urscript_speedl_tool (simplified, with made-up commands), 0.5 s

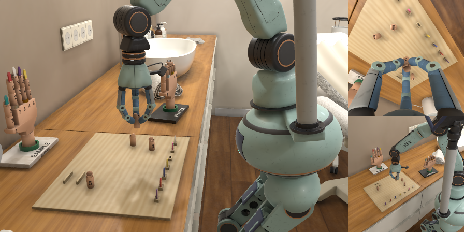R -104 339 868, -1 100 -1, 12 -1 -99, 11, tips 0 -13 146, 13 7 146, -11 7 146. Base. Camera 482, 0 36 93, 100 1 0

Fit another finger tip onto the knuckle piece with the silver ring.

speedl(in_tool([0.067, -0.224, -0.093, -0.01, 0.00, 1.01]), a=5)
rq_move(222)
set_thumb([0.000, 0.000, 0.000])
set_index([0.000, 0.000, 0.000])
set_middle([0.000, 0.000, 0.000])
set_base([0.000, 0.000, 0.000])
